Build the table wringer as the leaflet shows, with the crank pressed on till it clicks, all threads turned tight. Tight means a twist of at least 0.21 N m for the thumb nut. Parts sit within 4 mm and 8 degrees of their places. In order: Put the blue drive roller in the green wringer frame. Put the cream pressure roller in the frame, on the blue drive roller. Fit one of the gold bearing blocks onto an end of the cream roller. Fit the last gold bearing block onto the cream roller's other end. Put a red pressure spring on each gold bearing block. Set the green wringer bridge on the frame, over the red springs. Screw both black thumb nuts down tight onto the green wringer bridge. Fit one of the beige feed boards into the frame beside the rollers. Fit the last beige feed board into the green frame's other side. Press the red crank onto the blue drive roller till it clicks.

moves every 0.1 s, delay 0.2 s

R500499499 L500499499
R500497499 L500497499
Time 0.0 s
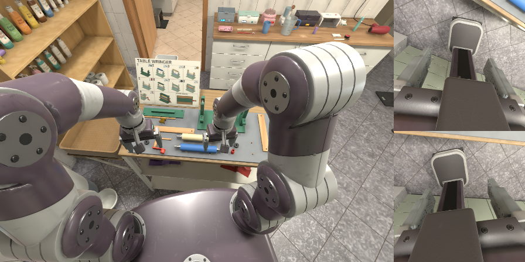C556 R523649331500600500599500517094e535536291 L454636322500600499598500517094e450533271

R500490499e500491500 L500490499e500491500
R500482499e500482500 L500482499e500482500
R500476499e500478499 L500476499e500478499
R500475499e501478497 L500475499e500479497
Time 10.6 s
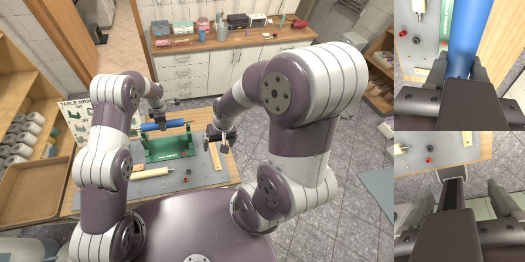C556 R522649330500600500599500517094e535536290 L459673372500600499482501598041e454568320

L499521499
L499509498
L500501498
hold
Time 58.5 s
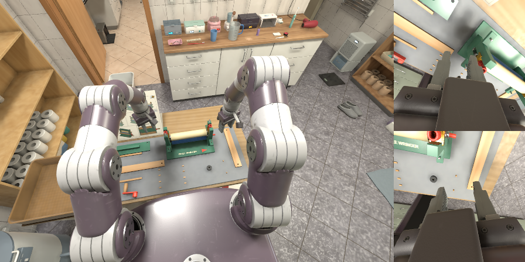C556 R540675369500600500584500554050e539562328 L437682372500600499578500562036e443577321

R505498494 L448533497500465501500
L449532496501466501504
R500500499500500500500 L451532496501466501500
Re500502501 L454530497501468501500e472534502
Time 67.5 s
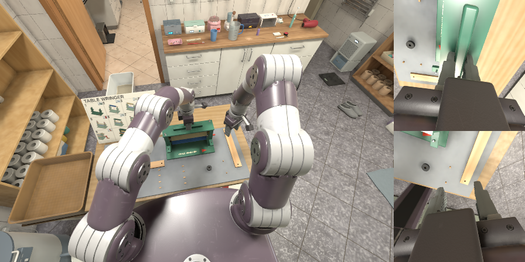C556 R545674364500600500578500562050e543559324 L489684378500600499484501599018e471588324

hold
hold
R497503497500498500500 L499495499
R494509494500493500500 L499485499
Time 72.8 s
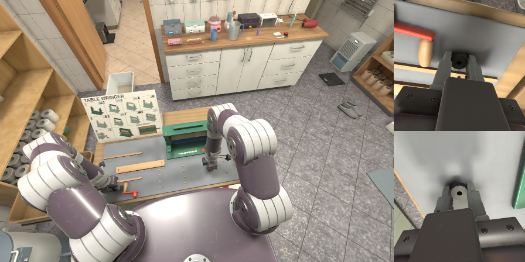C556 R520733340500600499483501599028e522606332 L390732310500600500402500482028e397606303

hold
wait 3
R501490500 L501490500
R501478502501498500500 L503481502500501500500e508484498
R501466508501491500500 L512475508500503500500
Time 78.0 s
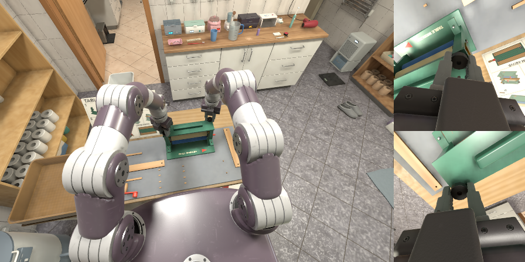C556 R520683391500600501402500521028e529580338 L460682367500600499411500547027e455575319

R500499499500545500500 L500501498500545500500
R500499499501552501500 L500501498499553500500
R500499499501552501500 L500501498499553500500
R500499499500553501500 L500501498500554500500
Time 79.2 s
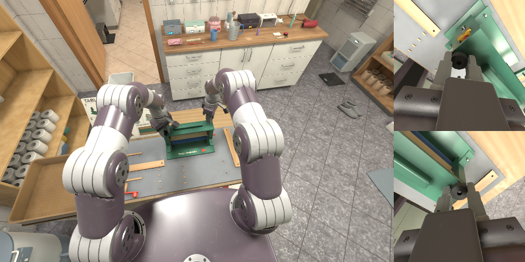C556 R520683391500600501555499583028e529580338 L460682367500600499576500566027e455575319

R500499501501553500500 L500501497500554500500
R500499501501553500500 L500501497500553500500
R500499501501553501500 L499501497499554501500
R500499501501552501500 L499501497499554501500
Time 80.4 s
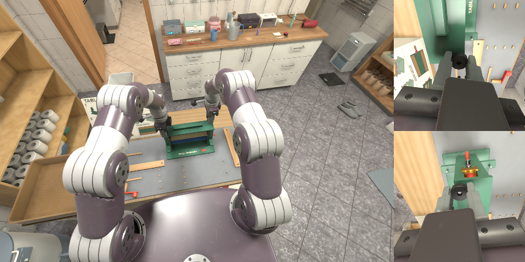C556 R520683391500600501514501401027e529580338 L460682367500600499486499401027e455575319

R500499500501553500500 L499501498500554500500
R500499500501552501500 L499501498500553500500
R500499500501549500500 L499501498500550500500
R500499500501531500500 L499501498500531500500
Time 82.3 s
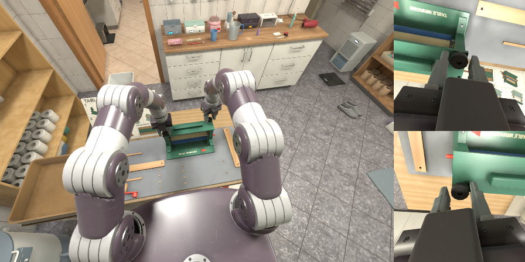C556 R520683391500600501411501455037e529580338 L460682367500600499402500480037e455575319

R500499498500446499500 L500499499500446500500
R499499498500446499500 L500499499500446500500
R499499499500446500500 L500499498500446501500
R500499499500446500500 L500499498500446501500
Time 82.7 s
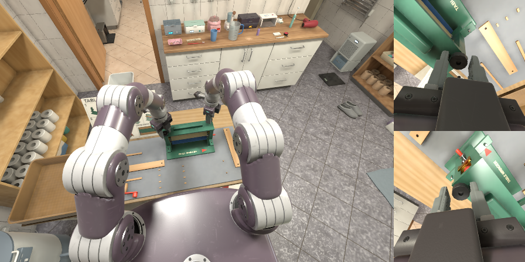C556 R520683391500600501468501405037e529580338 L460683367500600499443499418037e455575319

R500499499500445500500 L500499499500446500500
R500499499500445500500 L500499499500446500500
R500499499500446499500 L500499499500446500500
R500499498500446499500 L500499499500446500500
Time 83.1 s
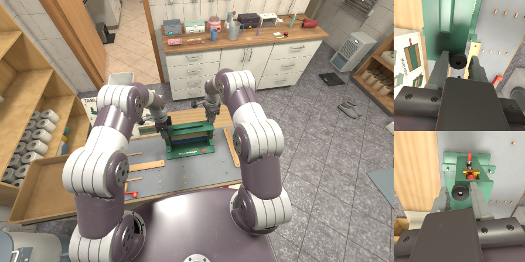C556 R520683391500600501548501412037e529580338 L460683366500600499522499402037e455575319

R500499498500446500500 L499499499500446500500
R500499499500446500500 L499499499500446500500
R500499499500446499500 L500499499500446500500
R500499499500446499500 L500500498500446500500
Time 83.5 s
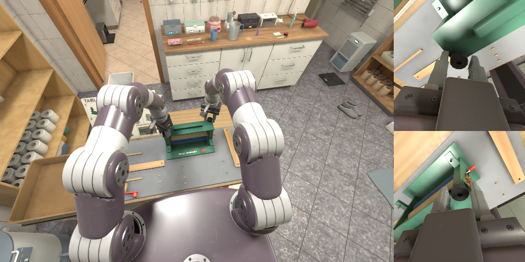C556 R520683391500600501597500477037e529580338 L460683367500600499587499450037e455575319

R499499498500446499500 L500500498500446500500
R499499498500446499500 L500499499500446500500
R500498499500446500500 L500499499500446500500
R500498499500446500500 L500499499500446500500
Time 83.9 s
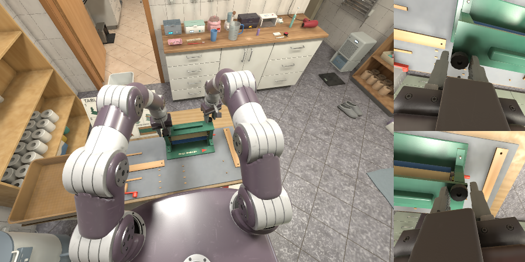C556 R520683391500600501583499556037e528580338 L460683366500600499595500530037e455576319

R500499499500446499500 L500499499500446500500
R500500499500445499500 L500499499500445500500
R500499499500446500500 L500499498500446501500
R500499498500447500500 L500499498500447501500
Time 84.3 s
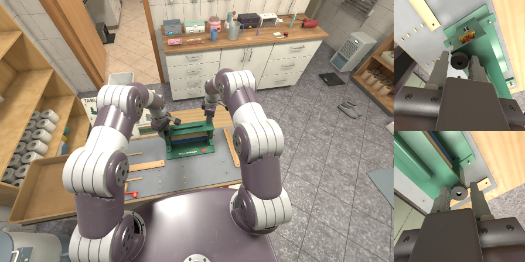C556 R520683391500600501515499599037e528580338 L460683367500600499542501591037e455576319

R500499498500446499500 L500499499501446500500
R500499498500446499500 L499499499501446500500
R500499499500446500500 L499499499500446500500
R500499499500445500500 L500499499500446500500
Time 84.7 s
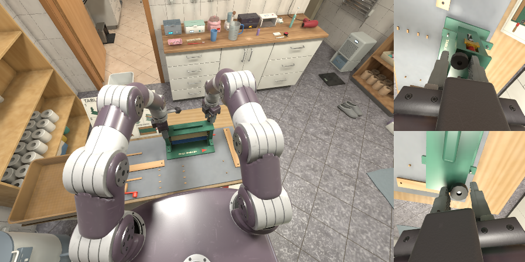C556 R520683391500600501437500578037e528580338 L460683367500600499462501592037e455575319

R500499499501454500500 L500499499500454500500
R499499498501476500500 L500499498500476500500
R500498498500493500500 L500499498500493500500
R500498499
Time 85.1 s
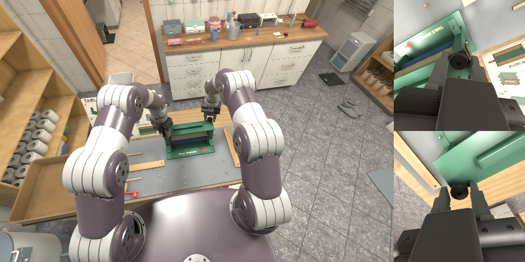C556 R520683391500600501401500512037e529580338 L460683367500600499408501539037e455576319

R500499499500501500463 L500499499500500500463
hold
hold
R500499499
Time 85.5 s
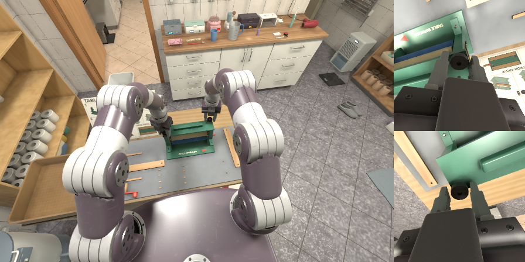C556 R520683391500600501400500506032e529580338 L460683367500600499406501533029e455575319

R500499499500508500500 L500499499500509500500
R500499499500530500500 L500499499500530500500
R500499499500547500500 L500500499501547500500
R500499499501553501500 L500500499501554500500
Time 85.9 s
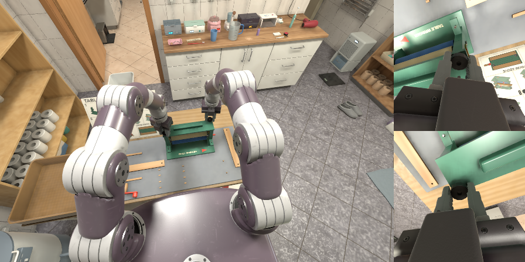C556 R520683391500600501401500511029e529580338 L460683367500600498408501538029e455576319

R500499499501554501500 L500500499500554500500
R499499499500554501500 L501499499500554500500
R499499499500555501500 L501499498500554500500
R499499499501555501500 L501499498500554500500
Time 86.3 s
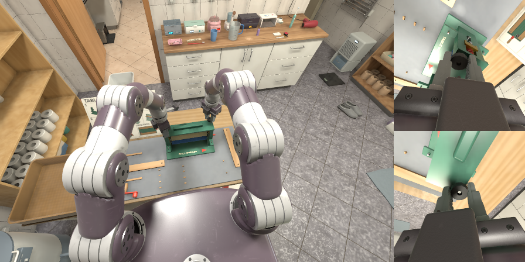C556 R520683391501600501436500576029e529580338 L460683367500600499460501592029e455576319

R499499500501554501500 L501499498500554500500
R499499500501554501500 L501499498500555500500
R499499500501554501500 L501499498500555500500
R499499500501554501500 L501499497500555500500
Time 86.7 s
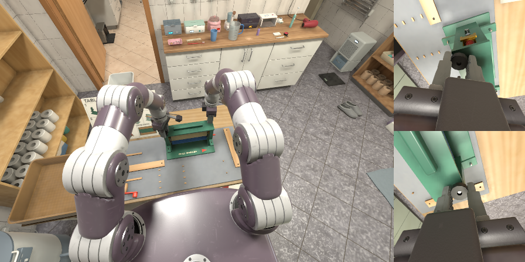C556 R520683390501600500513500599029e529580338 L460683367500600499540501592029e455575319

R499499500502554501500 L500499497499554500500
R499499500502555501500 L500500497499554500500
R500499501501554501500 L500500497499554500500
R500499501501554500500 L500500497499554500500
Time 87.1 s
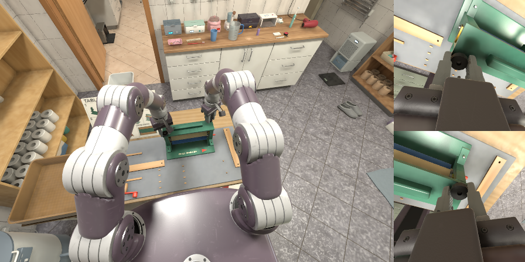C556 R520683390501600500582500558029e528580338 L460683367500600499595500532029e455576319

R500499501501555500500 L500500497499554500500
R500499501501555501500 L499499497499555500500
R500499501501554500500 L499499497499554500500
R500499501501554500500 L499499497499554500500
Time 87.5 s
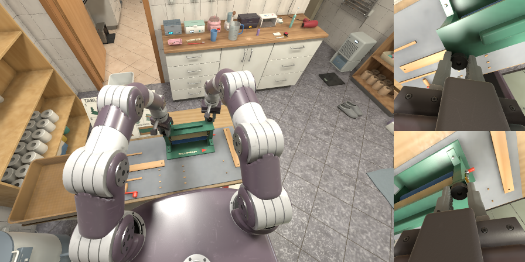C556 R520683390500600500598500478029e529580338 L460683367500600500588500452029e455576319

R500499500502554500500 L499499497500554500500
R500499500501555500500 L498499497500554500500
R501499500501554501500 L498499498500554501500
R501499500501554501500 L498500498500554501500
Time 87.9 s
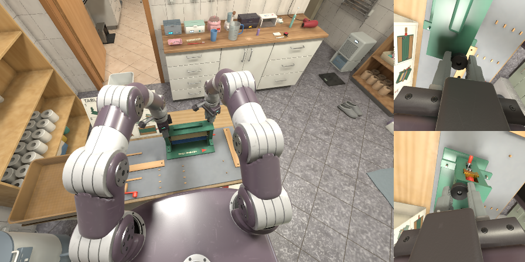C556 R520683390500600500550500414029e528580338 L460683367501600499524499403029e455576319

R501499500501555500500 L498500498500555500500
R501499500501554500500 L498500498500554500500
R501499500501554500500 L498500499500554501500
R500499500501554500500 L499500499500554501500
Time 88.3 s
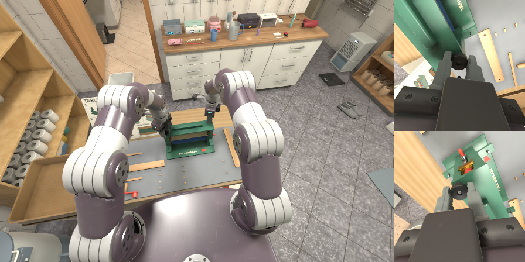C556 R520683391500600500470500405029e529580338 L460683367501600499444500417029e455576319

R500499499501546500500 L499500499500546500500
R500499499501525500500 L499499499500525500500
hold
hold
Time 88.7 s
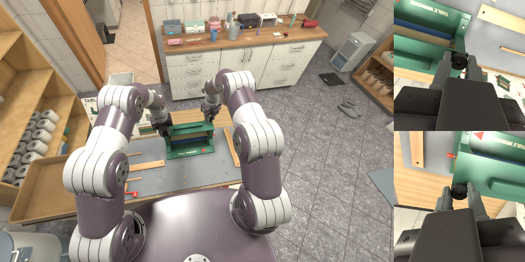C556 R520683391500600501412500453029e529580338 L460683367500600498402500479029e455576320

R500499499500500499510 L499499499501500500510
R500499499500500499509 L499499499501500500509
hold
hold
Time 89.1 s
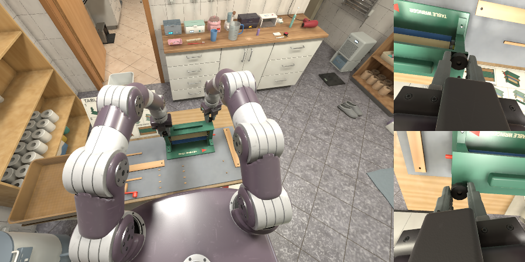C556 R520683391500600501409500458034e528580338 L460683367500600499401500486038e455576319

R500499499500498500500 L500499499500498500500
R500499499500481500500 L500499499500481500500
R500499499500460500500 L500500499500460500500
R500499498500449500500 L500500498500449500500
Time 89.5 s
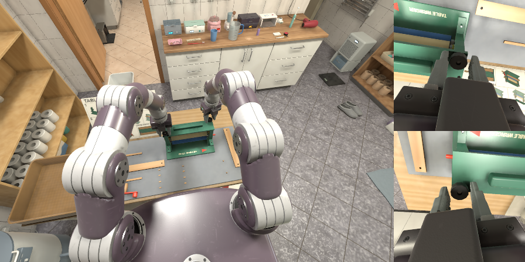C556 R520683391500600501410501457038e528580338 L460683367500600499401500485038e455576319

R500499498500446500500 L500499498500446500500
R500499499500446500500 L500498499500445500500
R500499499500446499500 L500499499500445500500
R500499499500445499500 L500499499500446500500
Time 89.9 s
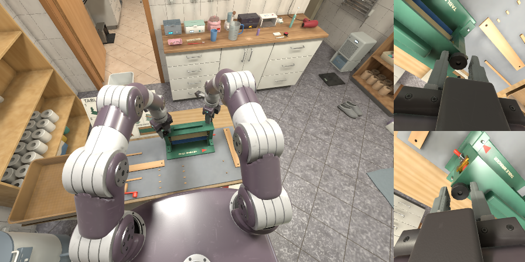C556 R520683391500600501459501409038e529580338 L460683366500600499435500424038e455576319

R500499498500445500500 L500499499499446500500
R500499498500446500500 L500499499499445500500
R500499499500447500500 L500499498500446500500
R500499499500446500500 L500499498500446500500
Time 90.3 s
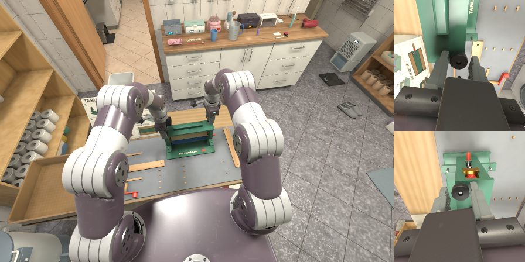C556 R520683391500600501540501408038e529580338 L460683367500600499512499401038e455576319

R500499499500446499500 L500499498500446500500
R499499499500446499500 L500499499500446500500
R499499499500446500500 L499499499500446500500
R500499498500446500500 L499499499500446500500
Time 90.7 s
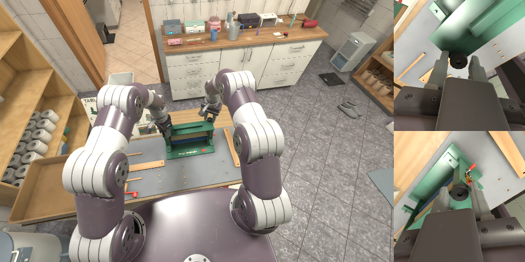C556 R520683391500600501594500466038e529580338 L460683366500600499581499442038e455576319

R500499498500446499500 L500499499500445500500
R500499499500446499500 L500499499500445500500
R500499499500446499500 L500499498500446500500
R500499499500446500500 L500499498500446500500
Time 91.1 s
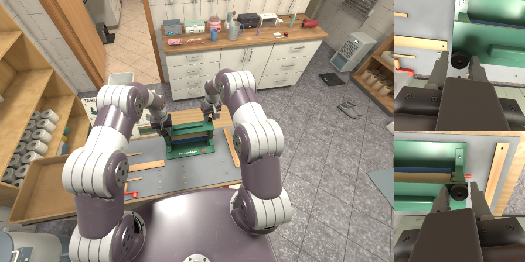C556 R520683391500600501589500546038e529580338 L460683367500600499598500521038e455576319

R500499499500446500500 L500499499500446500500
R500499499500446499500 L500499499500446500500
R500499498500446499500 L500499499500446500500
R500499498500446500500 L500499499500446500500
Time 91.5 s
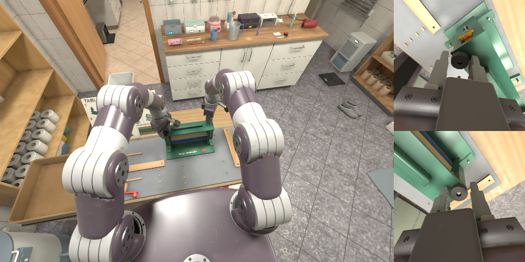C556 R520683391500600501526499597038e529580338 L460683367500600499551501586038e455576319

R500499498500446500500 L500499499500446500500
R500499499501446500500 L500499498500445500500
R499499499501446500500 L499499498500445500500
R500499499500446499500 L499499499500446501500
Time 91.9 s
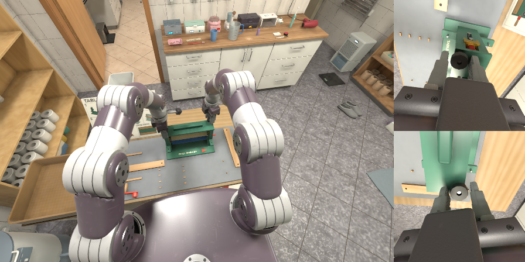C556 R520683391500600501447500585038e529580338 L460683367500600499471501596038e455576319

R500499499500447499500 L500499499500448501500
R500499499500464500500 L500499499500464500500
R500499498500486500500
L500499498501498500500
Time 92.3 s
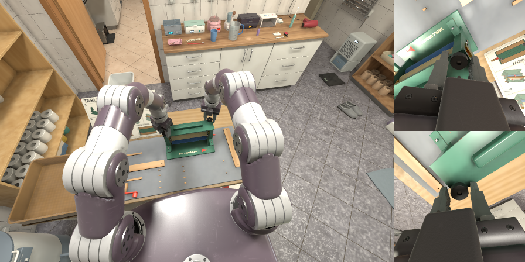C556 R520683391500600501402500519038e529580338 L460683367500600498410501544038e455576319

R499498499500500500462 L500499498501500500463
L500499499500500500500
R500499499
hold
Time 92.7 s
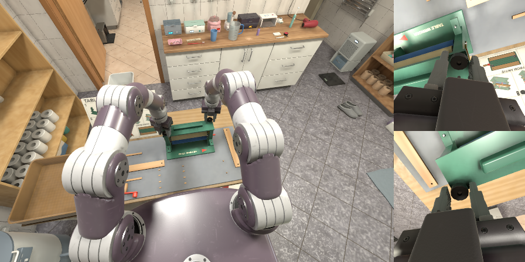C556 R520683391500600501400500506029e529580338 L460683366500600499405501532029e455575319

R500499499501502500500 L500499499500502500500
R500499499501519500500 L500499499500519500500
R500499499500540500500 L500499499500540500500
R500499499500551501500 L500499499500551500500
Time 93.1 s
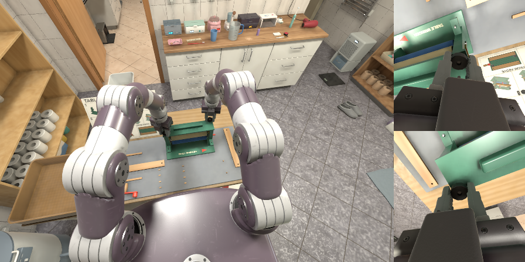C556 R520683391500600501401500511028e529580338 L460683367500600499407501537028e455576319

R499499499501554501500 L501499499500554500500
R499499499501554501500 L501499499500554500500
R499499499501554501500 L501499498500554500500
R499499499501555501500 L501499498500555499500
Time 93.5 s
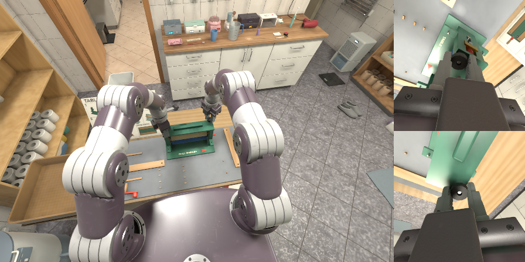C556 R520683391501600501436500577028e529580338 L460683367500600499459501591028e455576319

R499499499501555501500 L501499498500555499500
R499499500501554501500 L501499498500554500500
R499499500501554501500 L501499497500554500500
R499499500502554501500 L501499497499554499500
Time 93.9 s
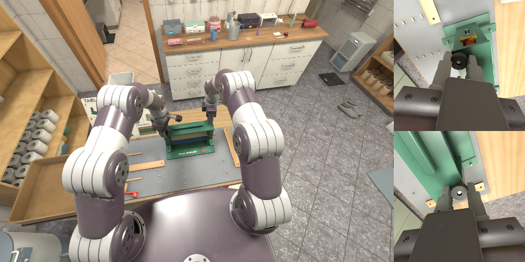C556 R520683390501600500514500599028e529580338 L459683367500600499540501592028e455575319

R499499500502554501500 L501499497499554500500
R499499500501554501500 L501499497499554500500
R499499500501554501500 L500499497499554500500
R499499501501554500500 L500499496499554500500
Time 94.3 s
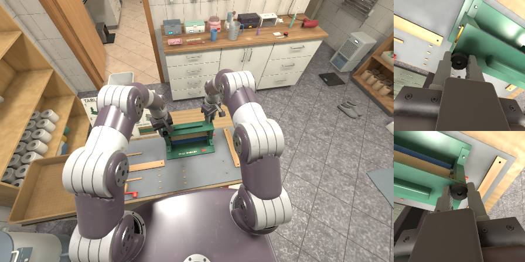C556 R520683390500600500582500557028e529580338 L460683367500600500594500533028e455576319

R500499501501555500500 L500499496499554500500
R500499501501554501500 L500499496499554500500
R500499501501554500500 L499499496499555500500
R500499501501555500500 L499499497499555500500
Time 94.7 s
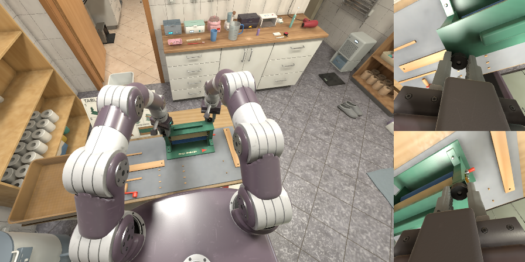C556 R520683390500600500597500478028e528581338 L460683367500600499588500453028e455576319

R500499501502554500500 L499499497499554500500
R500499500502554500500 L499499497500554500500
R500499500501554500500 L498499497500554500500
R501499500501554501500 L498499497500554500500
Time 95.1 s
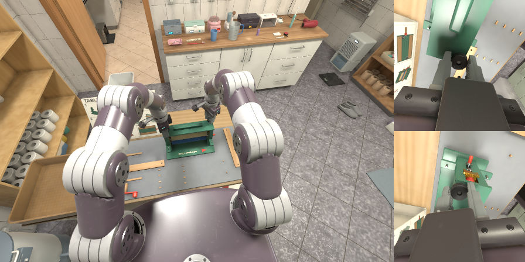C556 R520684390500600500550500413028e528581338 L460683367501600499525499403028e455576319

R501499500501554501500 L498499498500554501500
R501499500501555500500 L498499498500554501500
R501499500501555500500 L499499498500554500500
R501499499501554500500 L499499499500554500500
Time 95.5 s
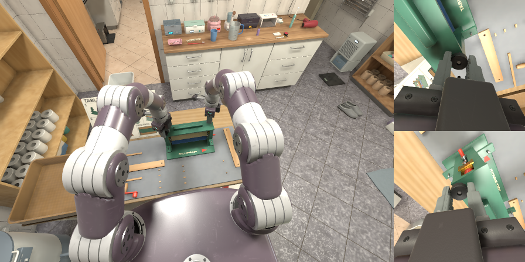C556 R520684391500600500470500405028e529581338 L460683367501600499445499416028e455576319

R500499499501552500500 L499499499500553500500
R500499499501536500500 L499499499500536500500
R500499499500514500500 L499499499500514500500
hold
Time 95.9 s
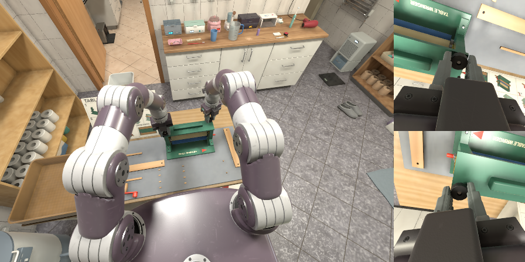C556 R520684391500600501411500454028e529581338 L460683367500600499402500479028e455576319

hold
R500499499500500499510 L500499499500499500510
R500499499500500500509 L500499499500499500509
R500499499500500500500 L499499499500500500500
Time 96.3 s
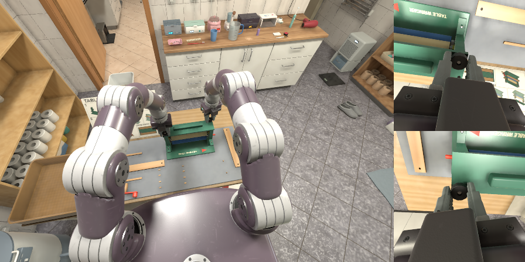C556 R520684391500600501409500459028e529581338 L460683367500600499401500485029e455576319

hold
R500499498500491500500 L500499498500491500500
R500499498500470500500 L500500498500470500500
R500499499500453499500 L500500498500453500500
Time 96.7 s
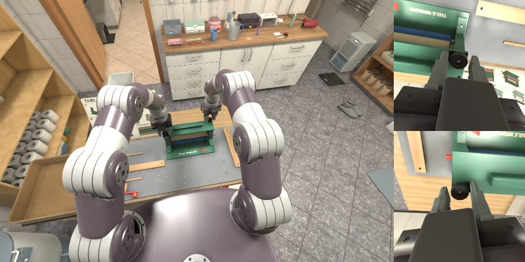C556 R520684391500600501410500457037e529581338 L460683367500600499402500483037e455576319

R500498499500447499500 L500499499500447500500
R500498499500446500500 L500499499500446501500
R500499499500446500500 L500499499500446501500
R500499498500446500500 L500499499500446500500
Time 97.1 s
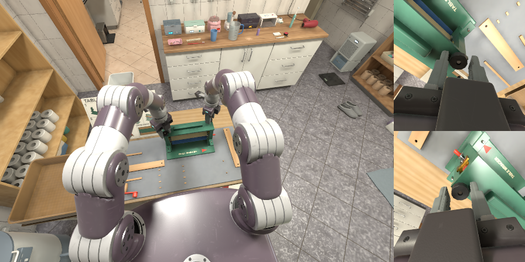C556 R520683391500600501458501409037e528581338 L460683367500600499436499423037e455576319

R499499498500446499500 L500499499500446500500
R499499499500446499500 L500499498500446500500
R500499499500446500500 L500499498500446500500
R500499499500446500500 L499499499500446500500
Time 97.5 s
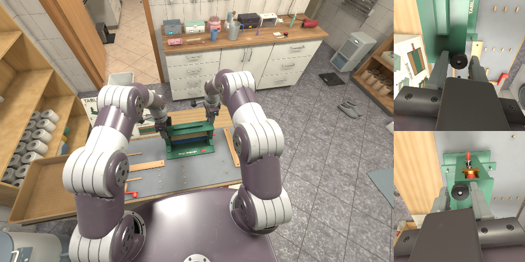C556 R520683391500600501538501408037e528580338 L460683367500600499513499401037e455576319

R500499498500446499500 L500499499500446500500
R500499498500446499500 L500499499500445500500
R500499499500446500500 L500499498500446500500
R500499499500446500500 L500499498500446500500
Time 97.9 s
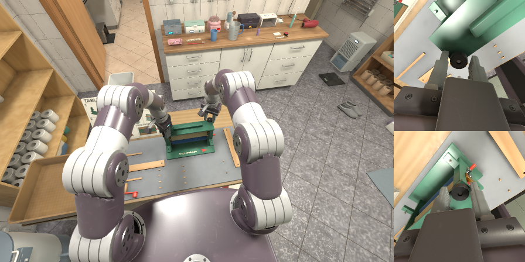C556 R520684391500600501594500466037e528580338 L460683367500600499582499442037e455576319

R500499499500446499500 L500499499500446500500
R500499499500446499500 L500499499500446500500
R500499499500446499500 L500499499500446500500
R500499498500446499500 L500499499500446500500
